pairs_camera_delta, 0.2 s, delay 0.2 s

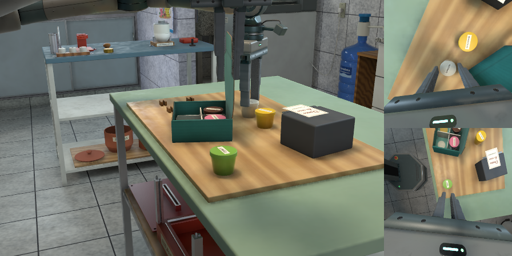R 64 -102 769, 2 87 50, 100 -4 3, 16. L 162 -81 1209, 2 95 32, -49 29 -82, 62. Base. Camera 377, -2 -95 -32

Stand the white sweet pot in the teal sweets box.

R: position x=+0 y=+0 z=+0 rotation rx=-0.1 ry=-0.1 rz=+0.0 | L: position x=+0 y=+1 z=+0 rotation rx=+0.0 ry=+0.5 rz=+0.2 grip=-3 | base forward=+0 left=+0 turn_left=+0.0
